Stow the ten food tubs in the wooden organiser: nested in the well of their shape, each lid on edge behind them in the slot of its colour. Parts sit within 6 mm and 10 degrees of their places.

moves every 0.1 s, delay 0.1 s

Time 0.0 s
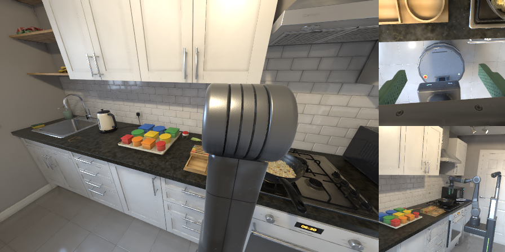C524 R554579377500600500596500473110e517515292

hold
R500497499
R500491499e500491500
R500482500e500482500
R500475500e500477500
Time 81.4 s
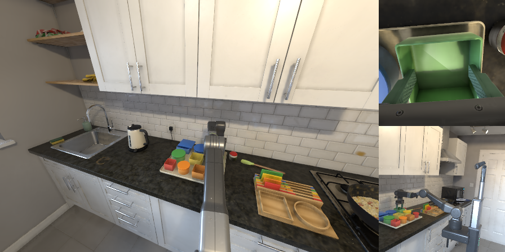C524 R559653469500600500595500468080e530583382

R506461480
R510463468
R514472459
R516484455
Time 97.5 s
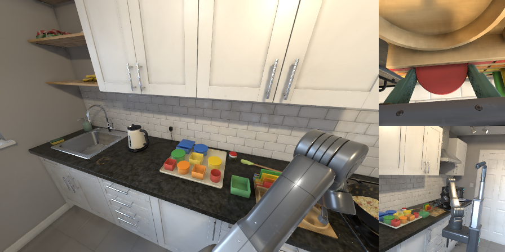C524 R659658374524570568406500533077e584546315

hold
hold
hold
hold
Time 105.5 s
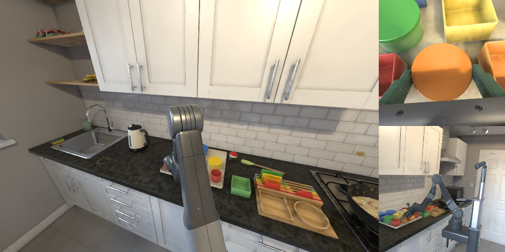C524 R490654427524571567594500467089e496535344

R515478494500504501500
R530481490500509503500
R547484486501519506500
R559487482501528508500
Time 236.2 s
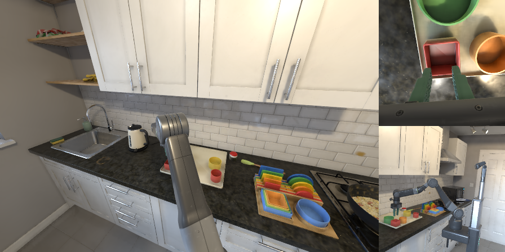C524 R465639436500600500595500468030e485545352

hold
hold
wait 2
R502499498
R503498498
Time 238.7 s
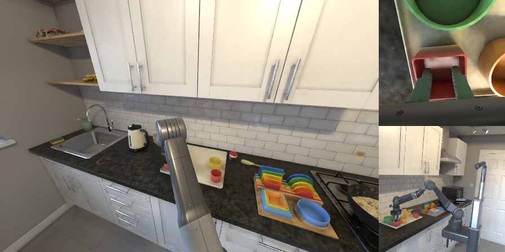C524 R466657436501600500595499469038e483552357

hold
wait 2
R501490499
R501479499
R504468497
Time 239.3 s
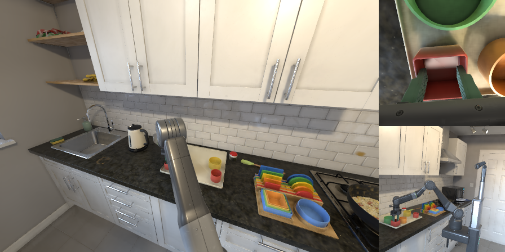C524 R466656436501600500595499469044e483551357

R508463495
R521459489
R535460483
R548469477
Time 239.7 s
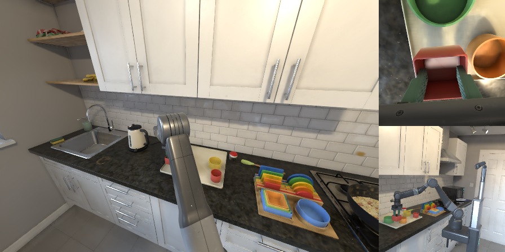C524 R470641434501600500595499469044e487544351

R555481474
R559490472
R559495471
R559499471
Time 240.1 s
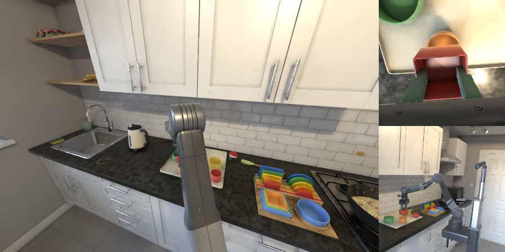C524 R492632424500600500595500469044e499533340

R559501471
R560502471500501500500
R559503470
R559504471
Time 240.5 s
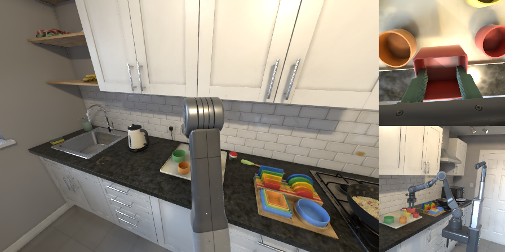C524 R517633412500600500595500468044e510527332

R559504471
R559504471
R559504471
R559504471
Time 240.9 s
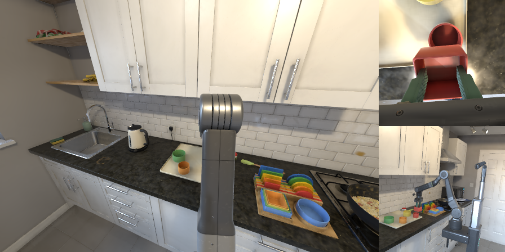C524 R542635400499600500595501468044e519524326

R559505471
R559505471
R559505471500501499500
R558504471
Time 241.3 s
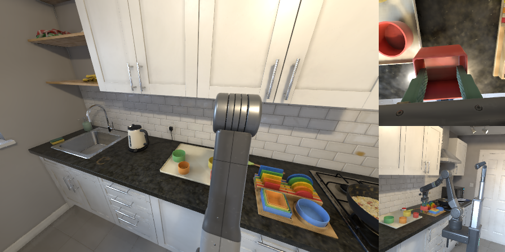C524 R566637388499600500595501468044e529523323

R558503471
R559503471
R558503472
R553503474
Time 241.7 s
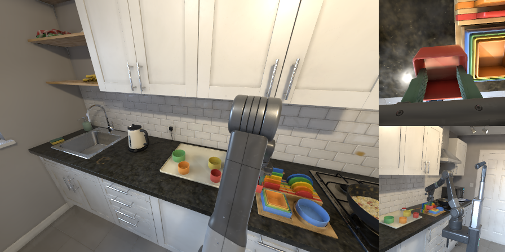C524 R591639376499600501594501467044e539525322

R547503477
R536505482
R525506488
R512504494
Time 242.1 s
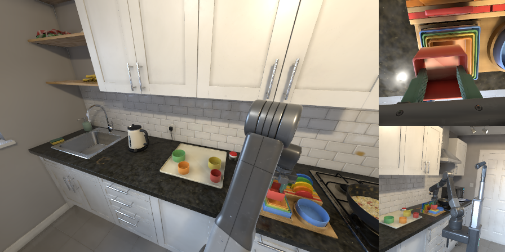C524 R611640366499600501594501467044e550528322

R503501498
hold
hold
hold
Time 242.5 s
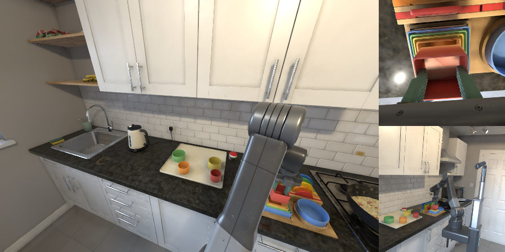C524 R614642365500600501594501467044e552529322

hold
R498499500
R497499500
R497499500
hold
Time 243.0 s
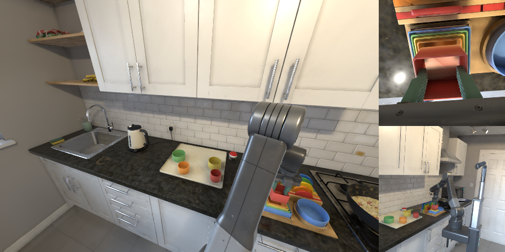C524 R614642365500600500594500467044e552529322

hold
R499505500
R498511500
R498514500
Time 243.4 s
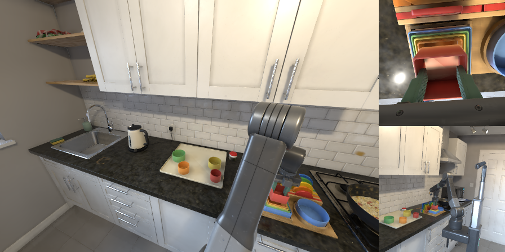C524 R614643365500600500594500467044e552529323

R499514499
R499518499
R499522499
R499522499
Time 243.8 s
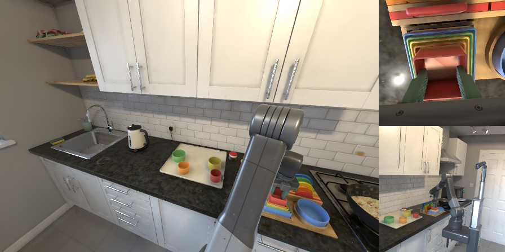C524 R614651365500600500594501467044e555531325

R499517500
R499510499
hold
hold
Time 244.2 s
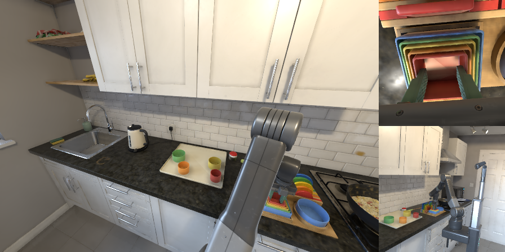C524 R614658365500600500594500467044e558534328

hold
R499499500500500499490
hold
R498499499500500500500
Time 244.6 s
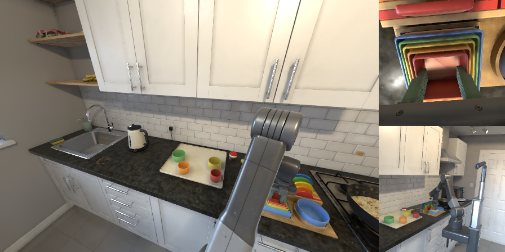C524 R614658365500600500594500467044e557534328

R499499499
R499498499
R499492499
R498484499
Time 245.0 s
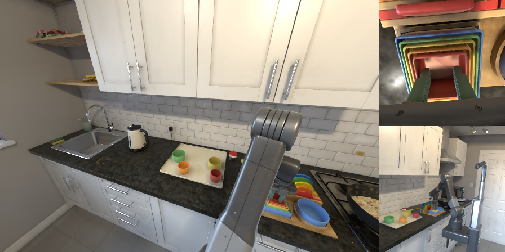C524 R614657365500600500594500467034e557534328

R499478499
R499479499
R499486500
hold
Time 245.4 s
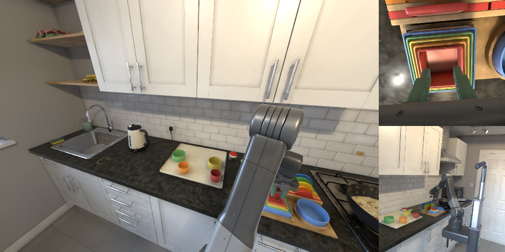C524 R614649365500600500594500467034e555531325

hold
hold
hold
R492495503500499500530
R484490509
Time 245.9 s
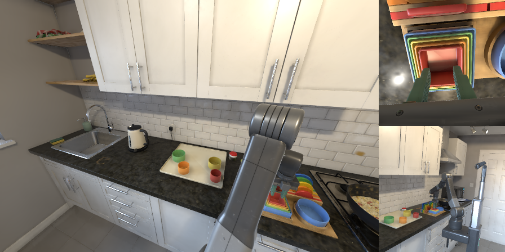C524 R614649365500600500594500467034e554531325

R473489517500498500500
R465491523500496500500
R455493529500495500500
R449494533500495500500
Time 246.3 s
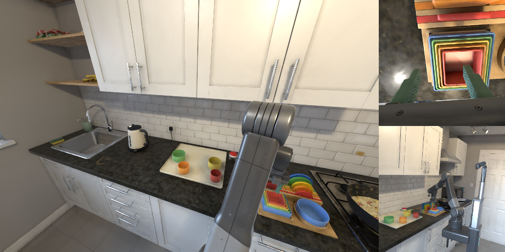C524 R604645372500600500596500471064e547529326

R446495536501495500500
R446496537501495500500
R447496537500494500500
R447496537500494501500
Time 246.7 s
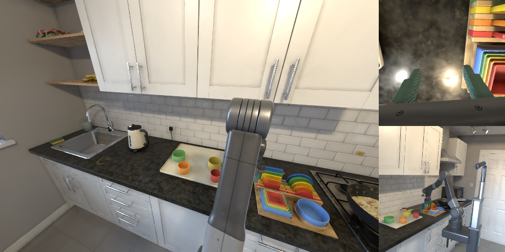C524 R582643387501600500597499478064e537527329

R447496537500494501500
R446496537501494501500
R447496537501493500500
R447496537500493500500
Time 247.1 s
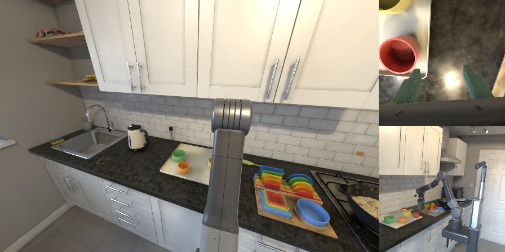C524 R559642403500600500599500486064e527529335

R447496537500494501500
R447496537501494501500
R448496537501494501500
R448496537500494500500
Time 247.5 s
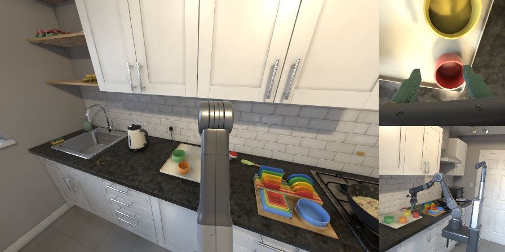C524 R537640419501600500600499496064e518533342

R448496537500494500500
R447496537501494501500
R448495537501494501500
R448496537500494500500
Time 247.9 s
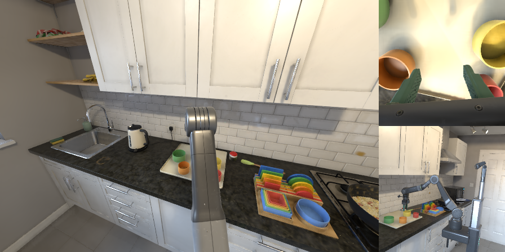C524 R515639436501600500600499505064e508540352

R448496537500494500500
R449497536501494501500
R455497532501495501500
R462499527500496501500
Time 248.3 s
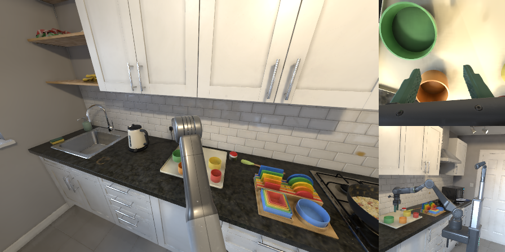C524 R492637452501600500599499514064e497552362

R472502520500497500500
R481505513501498500500
R491503506
hold
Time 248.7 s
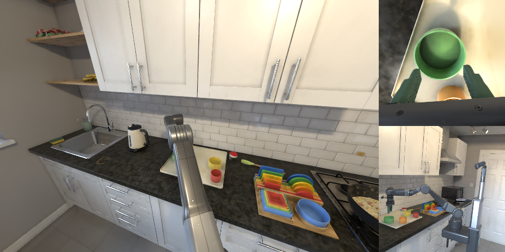C524 R479638461501600500598499518064e490564370

hold
hold
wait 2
R502499498
R503499498
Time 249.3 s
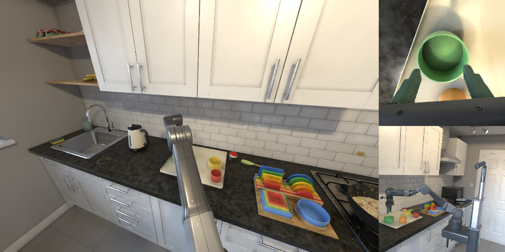C524 R479639462500600500598499518064e489565370

hold
hold
hold
R501512498
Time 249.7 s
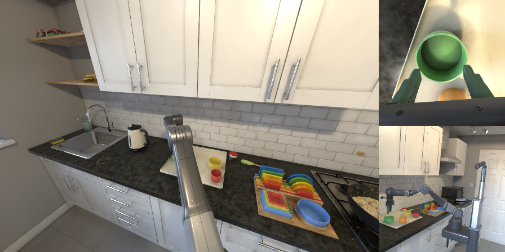C524 R479639462500600500598499518064e490565370

R501525498
R500532499
R500531499
R501528499
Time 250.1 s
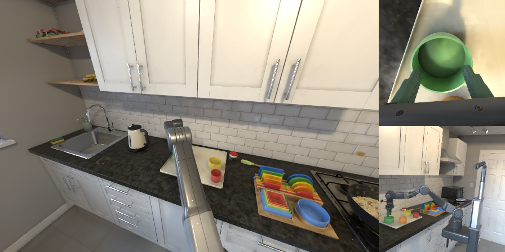C524 R479649462501600500598499518064e489567371

R501521499
R501510499
hold
hold
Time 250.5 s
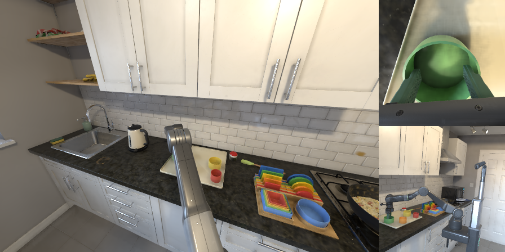C524 R479657462500600500598499518064e489570373

R501499499500500500517
hold
hold
R500499498
hold
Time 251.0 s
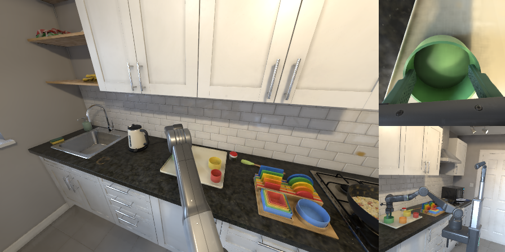C524 R479657462501600500598499518079e489570373

hold
R501499499
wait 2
R501489499
R502479498
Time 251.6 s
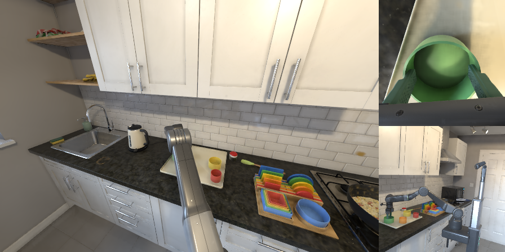C524 R479657462501600500598499518079e489570373

R508468494
R516464488500501500500
R531465479500503500500
R545471470500504500500
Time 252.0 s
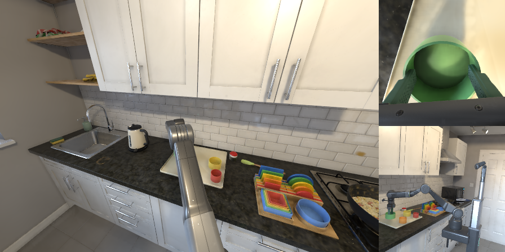C524 R484644458501600500598499517079e491563369

R554478465500505500500
R557484463500505500500
R557489463499504500500
R558491463499504500500
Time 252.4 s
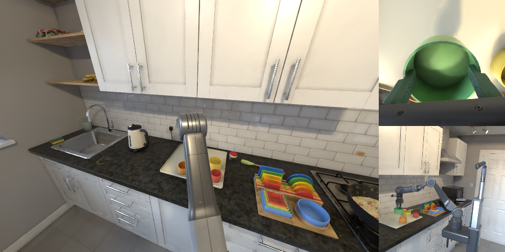C524 R506636444500600501599500511079e502546358

R558493463500505500500
R558494462500505500500
R558496462500505500500
R558497463500505499500
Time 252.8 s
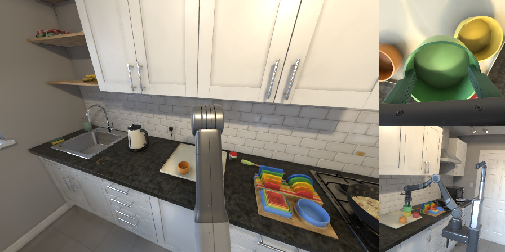C524 R531633429500600501600500504079e514536347

R558497463499506499500
R558497462499505500500
R558498463500505500500
R558499463500505499500
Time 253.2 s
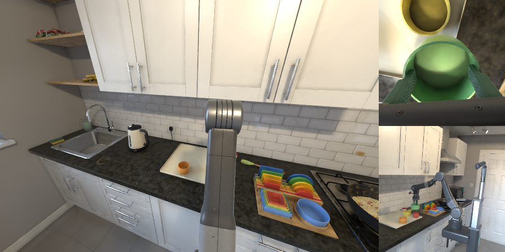C524 R555633413499600500600501496079e524530338

R557499463500505499500
R557499463500505500500
R558500463499506500500
R558500463499506499500
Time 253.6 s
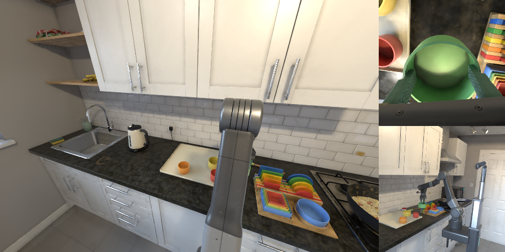C524 R580633398499600501599501488079e534528331

R557500463500505499500
R557500463500505499500
R557501463500505499500
R557502463499505499500
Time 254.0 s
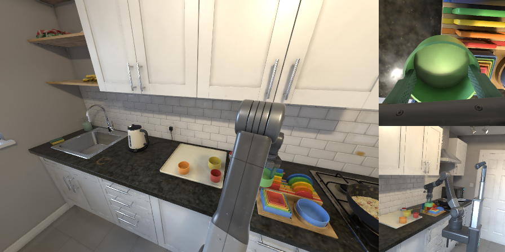C524 R605633383500600501598500480079e544528327

R557502463499505500500
R557503463500505500500
R556505463500504499500
R554507463500504499500
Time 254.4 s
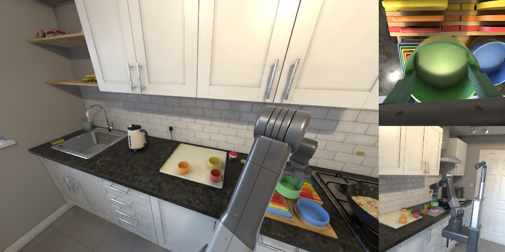C524 R629635367499600501596501473079e557532324

R550510466500504499500
R543514470500504499500
R528518480499503499500
R515519489
